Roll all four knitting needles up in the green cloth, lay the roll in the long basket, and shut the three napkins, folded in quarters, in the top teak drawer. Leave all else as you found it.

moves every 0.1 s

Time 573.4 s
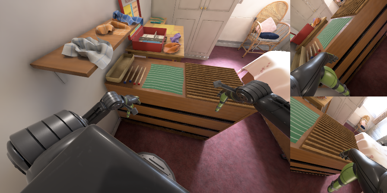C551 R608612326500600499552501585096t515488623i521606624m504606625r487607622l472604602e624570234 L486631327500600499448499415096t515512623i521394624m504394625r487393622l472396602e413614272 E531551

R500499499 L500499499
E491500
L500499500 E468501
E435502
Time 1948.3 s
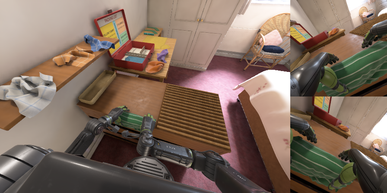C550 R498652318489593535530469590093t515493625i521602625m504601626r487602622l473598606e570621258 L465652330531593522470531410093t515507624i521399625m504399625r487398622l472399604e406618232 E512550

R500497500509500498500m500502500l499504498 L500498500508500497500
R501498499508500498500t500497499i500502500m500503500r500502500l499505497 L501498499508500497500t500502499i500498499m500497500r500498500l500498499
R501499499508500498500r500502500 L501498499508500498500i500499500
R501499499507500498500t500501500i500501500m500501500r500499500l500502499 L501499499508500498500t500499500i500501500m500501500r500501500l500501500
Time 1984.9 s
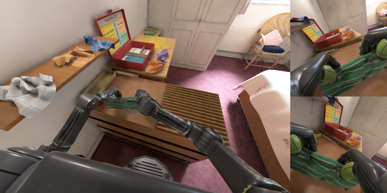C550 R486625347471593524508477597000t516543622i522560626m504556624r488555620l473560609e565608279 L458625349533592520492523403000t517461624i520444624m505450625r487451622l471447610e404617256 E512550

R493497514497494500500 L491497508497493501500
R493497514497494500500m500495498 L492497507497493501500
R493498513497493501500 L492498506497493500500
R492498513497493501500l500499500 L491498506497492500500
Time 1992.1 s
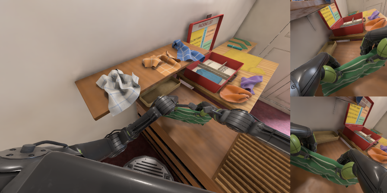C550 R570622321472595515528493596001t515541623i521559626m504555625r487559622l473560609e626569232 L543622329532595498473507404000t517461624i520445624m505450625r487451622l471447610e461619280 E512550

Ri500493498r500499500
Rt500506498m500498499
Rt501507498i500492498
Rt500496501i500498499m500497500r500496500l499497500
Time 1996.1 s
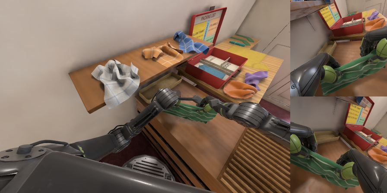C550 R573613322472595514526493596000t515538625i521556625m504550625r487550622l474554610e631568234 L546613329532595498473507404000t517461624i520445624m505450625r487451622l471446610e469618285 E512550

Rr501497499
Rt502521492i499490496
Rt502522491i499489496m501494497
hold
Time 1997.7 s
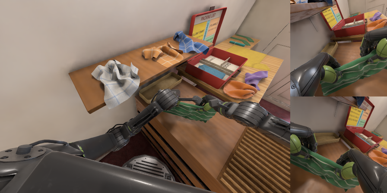C550 R573613324472595517523490597000t516538625i521556625m504550626r487549622l474554610e631568234 L546612330533594503476511403000t517461624i520445624m505450625r487451622l471446610e468618286 E512550

R497494510506496499500t501514496i499494498m500496498 L496495505506494499500e494498507
R497494511506495499500t500512496i499495498 L496495506506493499500e495498507
R497494512507495499500t500509497i500496499m500497499r500499499 L496495507506493499500e495497508
R497494512507495499500 L495495507507493499500e493495511
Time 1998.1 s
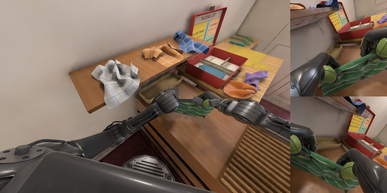C550 R572611330472593523515480597001t515537625i521557625m504550626r487549621l473553610e631569235 L545611334534593514484520403000t517461624i520445624m505450625r487451622l471446610e465617289 E512550

R497493512507495498500 L495494507507492499500e492493513
R497493512508495499500t500510497 L495494507507492499500e494492512
R497494512508494499500 L496495507507492499500e498495507
R498495512507494499500t500511497 L497496506506493500500
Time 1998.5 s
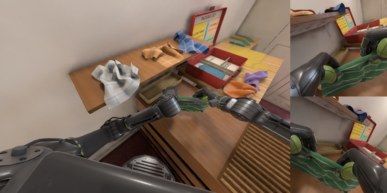C550 R571609335471591530507471595001t515537625i521556625m504550626r487549621l472553610e631570237 L543609337533591526493530405000t517461624i520446624m505450625r487451622l471446610e461615294 E512550

R498494511506495500500t501512496i499495498m500496498 L497495506506493500500
R498494511506496500500t501513496 L497495506506493500500
R498494511507495500500t501514495i499494498 L497495506506493500500
R498494512507495500500t501515495i500493498 L497495506506493501500
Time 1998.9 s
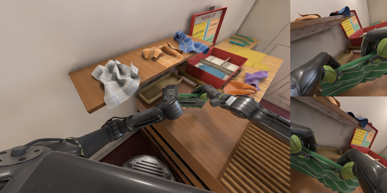C550 R570607341468588536497461592000t516538625i520556625m504550626r487549621l473553610e630571238 L542607340530587538502539408000t517461624i520446624m505450625r487451622l471446610e462614294 E512550

R498494512507495501500t501516494m501495497 L498496506507493501500
R498494512507495501500t501517494i500492497 L498496506507492501500e504495505
R498495512507495501500t501519493 L498496506506492501500e503493508
R498495511506495501500i499491496m500494497r501498499 L498495506506493500500e503493508
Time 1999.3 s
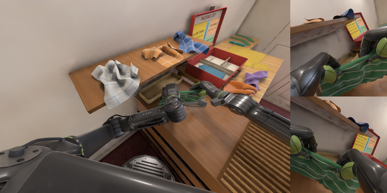C550 R569605347464583542490452587000t516538625i521556625m504550626r487549621l473553610e629571241 L542605344525584549510548413000t517461624i520445624m505450625r487451622l471446610e463612296 E512550

R498495510506495501500t502521492i499490496 L498496505506494500500e503494507
R498495509506496501500t502522491 L498496505505494501500
R499495508505496501500t502523491i500489496m501493497 L498496504504494501500
R500495507504497500500 L498497503503495500500e504495504
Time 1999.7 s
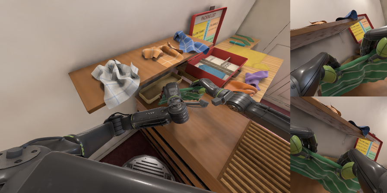C550 R569604351460580545485446583000t516538624i521556625m503550626r488549621l473553610e629570244 L541604346521580556515554417000t517461624i520445624m505450625r487451622l471446610e465610298 E512550

R500496505503499500500t502524490i499488495m501493496 L498497502503496500500
R500497502t502526489i499487495 L498498501
Ri499487495m501492496
Rt503527488
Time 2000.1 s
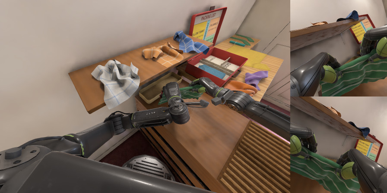C550 R568603352460579546483444581000t516538624i521556625m503549626r488549621l473554610e629569245 L541603347519579558517556419000t517461624i520445624m505450625r487451622l471446610e465609299 E512550

hold
hold
B503505508
B508513522
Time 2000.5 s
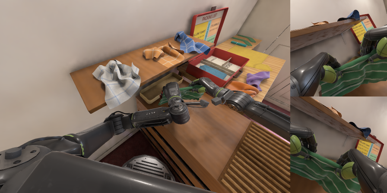C550 R568603352459579546484444581000t516539624i521556625m503549626r488549621l474554610e628569246 L541603347519579559517556419000t517461624i520445624m505450625r487451622l471446610e464609300 E512550

B511519532
B511518529
B507511516
hold
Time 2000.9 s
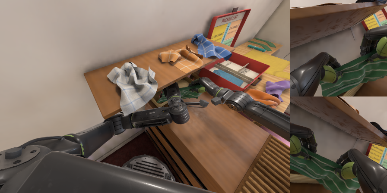C550 R568603351460580545482445581000t516539624i521556625m503549626r488549621l474554610e631569243 L541604345519579558518555419000t517461624i520445624m505450625r487451622l471446610e466609296 E512550

hold
hold
hold
hold
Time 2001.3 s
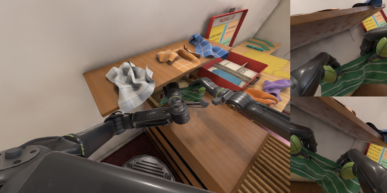C550 R568604354459579546483444581000t516539624i521556625m503549626r488549621l474554610e628570248 L541604348519579559517556419000t517461624i520445624m505450625r487451622l471446610e464610301 E512550

hold
hold
hold
hold
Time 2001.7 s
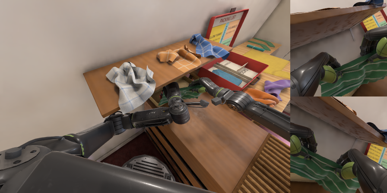C550 R565603348460579546483444581000t516539624i521556625m503549626r488549621l474554610e626569241 L538603342519579558517556419000t517461624i520445624m505450625r487451622l471446610e462609295 E512550

R499499499500500500500
hold
hold
hold
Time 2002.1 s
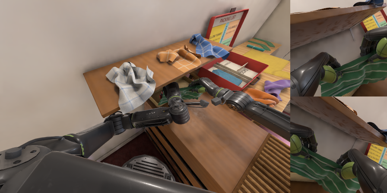C550 R565603348460579546483444581000t516539624i521556625m503549626r488549621l473554610e626568241 L538603343519579558517556419000t517461624i520445624m505450625r487451622l471446610e462609295 E512550

hold
hold
hold
hold
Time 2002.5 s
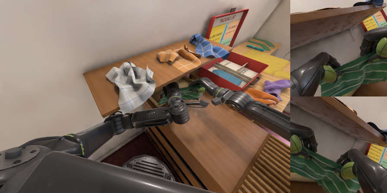C550 R565603348460579546483444581000t516539624i521556625m503549626r488549621l474554610e626568241 L538603343519579558517556419000t517461624i520445624m505450625r487451622l471446610e462609295 E512550

hold
hold
hold
hold
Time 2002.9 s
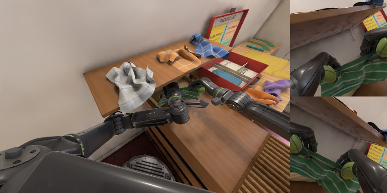C550 R565603348460579546483444581000t516539624i521556625m503549626r488549621l473554610e626568241 L538603343519579558517556419000t517461624i520445624m505451625r487451622l471446610e462609295 E512550

hold
hold
hold
hold
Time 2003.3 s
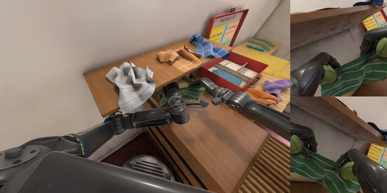C550 R565603348460579546483444581000t516539624i521556625m503549626r488549621l473554610e626568241 L538603343519579558517556419000t517461624i520445624m505451625r487451622l471446610e462609295 E512550

hold
hold
hold
hold
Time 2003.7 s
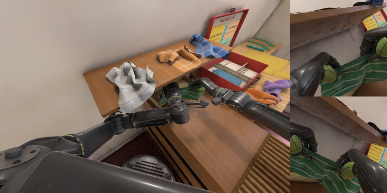C550 R565603348460579546483444581000t516539624i521556625m503549626r488549621l474553610e626568241 L538603343519579558517556419000t517461624i520445624m505451625r487451622l471446610e462609295 E512550

hold
hold
hold
hold
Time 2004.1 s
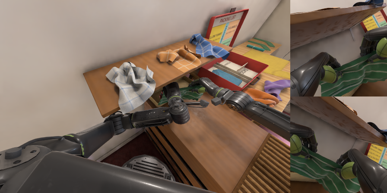C550 R565603348460579546483444581000t516539624i521556625m503549626r488549621l474554610e626568241 L538603343519579558517556419000t517461624i520445624m505451625r487451622l471446610e462609295 E512550

hold
hold
hold
hold
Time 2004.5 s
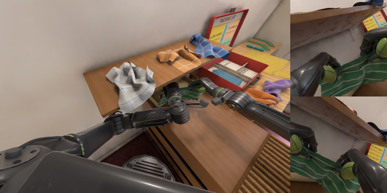C550 R565603348460579546483444581000t516539624i521556625m503549626r488549621l474554610e626568241 L538603343519579558517556419000t517461624i520445624m505451625r487451622l471446610e462609295 E512550

hold
hold
hold
L499499499e505509488
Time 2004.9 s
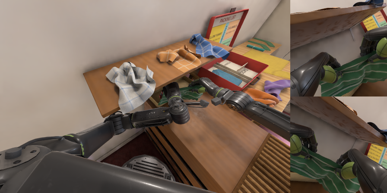C550 R565603348460579546483444581000t516539624i521556625m503549626r488549621l473554610e626568241 L538603343519579558517556419000t517461624i520445624m505451625r487451622l471446610e462609295 E512550

Le509516477
Le510517473
Le510514475
R499498500
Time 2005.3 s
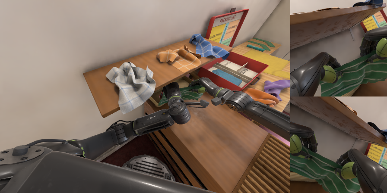C550 R565603348460579546483444581000t516539624i521556625m503549626r488549621l473554610e626568241 L538603342519579558517556419000t517460624i520445624m505450625r487451622l471446610e465615286 E512550

hold
hold
hold
hold
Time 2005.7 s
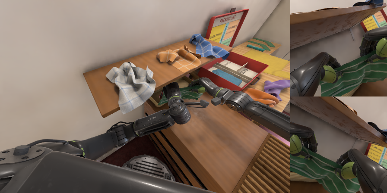C550 R565603348460579546483444581000t516539624i521556625m503549626r488549621l473554610e626568242 L538603342519579558517556419000t517461624i520445624m505451625r487451622l471446610e466615284 E512550

Re499506498
Re498512496
Re497514497
Re497515496
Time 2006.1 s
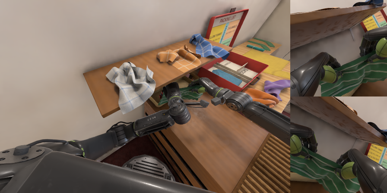C550 R565603348460579546483444581000t516539624i521556625m503549626r488549621l473554610e625572241 L538603342519579558517556419000t517461624i520445624m505450625r487451622l471446610e466615284 E512550

Re496516496
hold
Ri499487495
R500498500
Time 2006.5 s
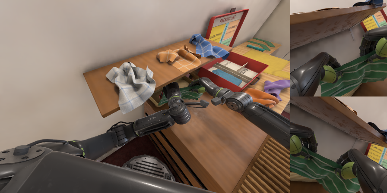C550 R565603348460579546483444581000t516539624i521556625m503549626r488549621l474553610e624576240 L538603342519579558517556419000t517461624i520445624m505451625r487451622l471446610e466615284 E512550

hold
hold
hold
L498498500
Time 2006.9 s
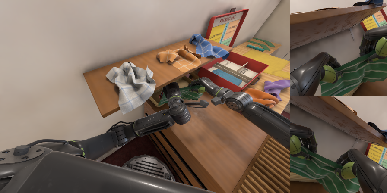C550 R565603348460579546483444581000t516539624i522556625m503549626r488549621l474554610e624576240 L538603343519579558517556419000t517461624i520445624m505451625r487451622l471446610e466615284 E512550

R499498503500499500500 L499498502501498500500
R499498508501497501500e499495508 L499498505501496500500e504496505
R500498511501495501500e498495511 L500498507501494500500e506493508
R501497514502495501500e497496513 L501497509502493500500e508491509
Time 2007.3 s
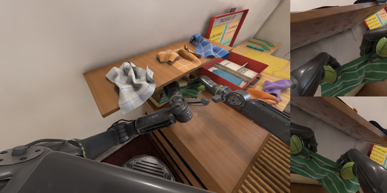C550 R565603352456579544478443579000t516539624i522556626m503549626r488549621l473553610e624574243 L539602345515578560521557421000t517461624i520445624m505451625r487451622l471446610e467614286 E512550

R501496516502495501500e493507513 L501497509502492500500e509490509
R501496516502494501500e489517513 L501497510502492500500e510489509
R500497516502494501500 L500497511502492500500e509489509
R499497517502494501500 L500498511502492500500e509489509
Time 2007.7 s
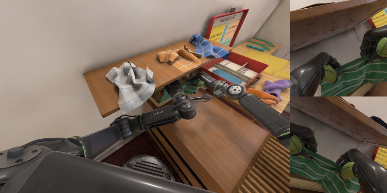C550 R565602360451577541471441575000t516539624i522556626m503549626r488549621l473553610e619579250 L539602350508576564528560425000t517461624i520445624m505451625r487451622l471446610e470609290 E512550

R499497517502494501500 L499498511501492500500e509489508
R498497516502495501500 L499497510501493500500e507489508
R497497515501497500500 L498497510501495500500e505490508
R496497514501498500500 L497498510501496500500e502491508
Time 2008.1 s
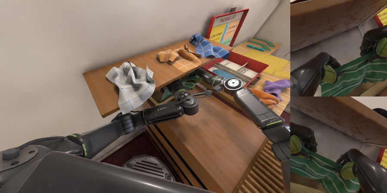C550 R564601366447575539465439571000t516539624i522556626m503549626r488549621l473553610e613584258 L539601355503575566533561428000t517461624i520445624m505451625r487451622l471446610e473605294 E512550

R495498514500498500500 L496499510501496500500e500492507
R495499514 L495499510e498492508
R494499514500500500500 L494500511500498499500e496493508
R494499514 L494500511e496493508
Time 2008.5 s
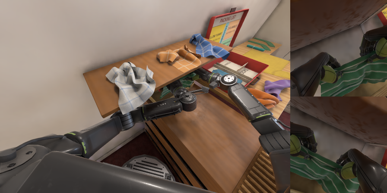C550 R561602373446575538464439570000t516539624i522556625m503549626r488549621l474554610e608584264 L537602360501575566535562430000t517460624i520445624m505451625r487451622l471447610e472602298 E512550

R493499515 L494500511e496494508
R493499515500500500500 L493500511500498500500e496493508
R493500514 L493500511e496493508
R493500514 L494500510e495493508
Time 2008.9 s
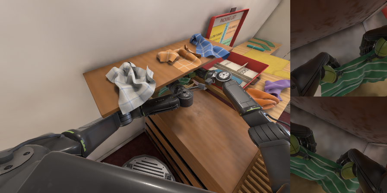C550 R559602379446575537463439570000t516539624i522555625m503549626r488549621l473554610e602584271 L535602365500575566536562430000t517460624i520444624m505450625r487451622l472447610e470599301 E512550

R493501513 L494501510500499499500e495494507
R493500512 L494500509e495494506
R494500511500500500500 L494500508e496494506
R494500510 L495500507500499500500e496494505
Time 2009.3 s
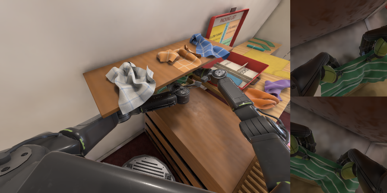C550 R556603384445575536462439569000t516539624i522555625m503549626r488549621l473554610e597583277 L533603370500575566537562430000t517460624i520444625m505450625r487451622l472447610e467596304 E512550

R495500508 L496500505e497494505
R496500505 L497499503e497494505
R498499503 L498499501
hold
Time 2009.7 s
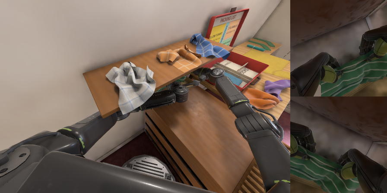C550 R555604387445575536462439569000t516539624i522555625m503549626r488549621l473554610e594582279 L532603371499575566537562430000t517459624i520444625m505450625r487451622l472448610e466594306 E512550

R499498499
hold
hold
hold
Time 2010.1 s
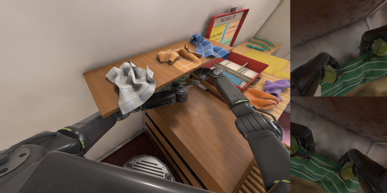C550 R555604387445575537462439569000t516538624i521554625m503549626r488549621l472554610e594582279 L532603371499575566537562430000t517459623i520444625m505450625r487451622l472448610e466594306 E512550

hold
L498498498
L497498497
hold
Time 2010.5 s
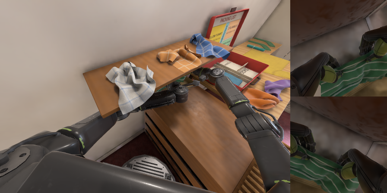C550 R555604386445575536462439569000t516538624i521554625m503549626r488549621l472554610e594582279 L532603371500575566537562430000t517459623i520443625m505450625r487451622l472448610e466594306 E512550

hold
hold
L499498499
Rt502525490i499489496m502493496
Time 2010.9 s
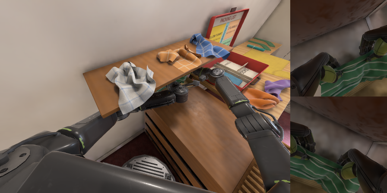C550 R555604387445575537462439569000t516538624i522554625m503549626r488549621l473554610e594582279 L532603371499575566537562430000t517459623i520443625m505450625r487451622l472448610e466594306 E512550

Rt502526489
Rt502527489i498489495
Rt502528488m501492496 Le501503497
Le503510491
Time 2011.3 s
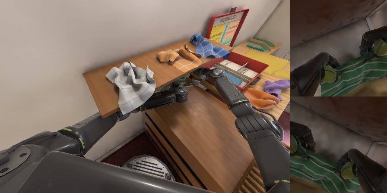C550 R555604387445575536462439569000t516538625i520554625m503549626r488549621l473555610e594582279 L532603371500575566537561430000t517459623i520443625m505450625r487451622l472448610e466594306 E512550

Ri500488495 Le506516485
Le508517483
Le507514485
hold
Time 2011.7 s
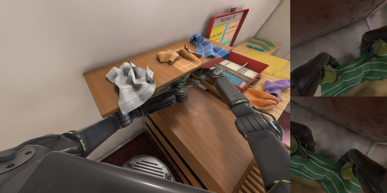C550 R555604387445575537462439569000t516538625i521554625m503549626r488549621l473554610e594582279 L532603371500575566537561430000t517459623i520443625m505450625r487451622l472448610e469601300 E512550

hold
hold
hold
R500501501 L499502500500499499500
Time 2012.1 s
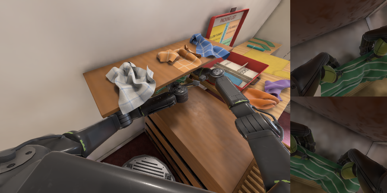C550 R555604387445575537462439569000t516538625i521554625m503549626r488549621l473554610e594582279 L532603371500575566537561430000t517459623i520443625m505450625r487451622l472448610e469601299 E512550

R500504502499501500500 L499505501499499499500e500498501
R500507502498500499500 L499507501498499498500e499497503
R500508502498500499500 L499508502498498498500e499495504
R500509503498500499500 L499510502498498499500e500496503
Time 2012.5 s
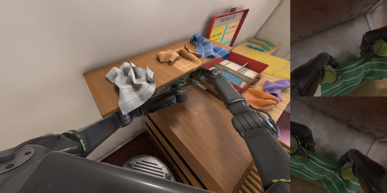C550 R555608388446577534461441570000t516538625i521554625m503549626r488549621l473554610e592582281 L532607372500577564539559429000t517459623i520443625m505450625r487451622l472448610e469600300 E512550

R500509503497500499500 L499509502498499499500e500497502
R500509503497501499500 L499510502498499498500e499498502
R500509502498501499500 L498509502498499498500e499497502
R500509501498501499500t502526489i500489496 L498509501498499498500e499497502
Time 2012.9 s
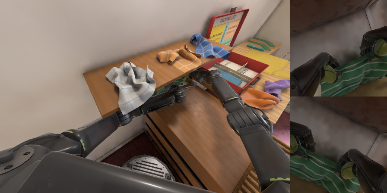C550 R555613389447579531459444572000t516538625i521554625m503549626r488549621l473554610e588581284 L532612373501579561540556427000t517459623i520444625m505450625r487451622l472447610e469599301 E512550

R500507501498501499500t502527488i499489495 L498509500498499499500e499497503
R500508501498501499500i499488495 L499510500498499499500e499498502
R500508501498501499500 L498509501498499499500e499498502
R500508501498501499500t503526489 L498509501498499498500e498497502
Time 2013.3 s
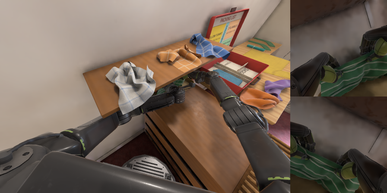C550 R555616389448580529459446574000t515538625i521554625m503549626r488549621l473554610e585580286 L532616374502580560541554426000t517459623i520444625m505450625r487451622l472448610e468598303 E512550

R500508501498501499500t503527488 L498509500498499498500e498497502
R499507501498501498500 L498508500498499499500e499497502
R499506500497501498500t502527489 L498507500498499499500e499497502
R500505499497501499500 L498506499498499498500e499497502
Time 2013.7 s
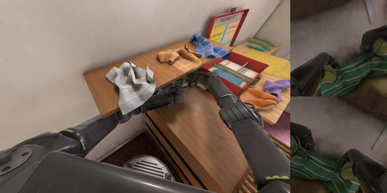C550 R555621390450583526457450576000t516538625i521554625m503549626r488549621l473555610e581579288 L532620374504582557542550424000t517459623i520443625m505450625r487451622l472447610e468597304 E512550

R501505498498501499500 L499505497497499498500e499497502
R502504496498501499500t502525489i499490496m501493496 L500505496497499498500e501497502
R503504495497500499500t502526489i499489496 L501505495498498499500e502497501
R503504494497500498500 L502504494498498499500e503497500
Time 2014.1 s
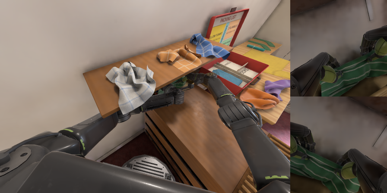C550 R556624388451584523456454577000t516538625i520554625m503549626r488549621l473555610e580578289 L533623373505584554543547423000t517459623i520443625m505450625r487451622l472447610e468595305 E512550

R503503494497500498500t502525490i500489496 L502504493497498498500r501502499e503497500
R504503494497501499500 L502503493497499498500e502496501
R503502494497501499500t502522491i500491496 L502503494497499498500e502496502
R503502494498500498500t501520493i500492497m501494497r500499500 L501502495497498498500r500502499e502496502
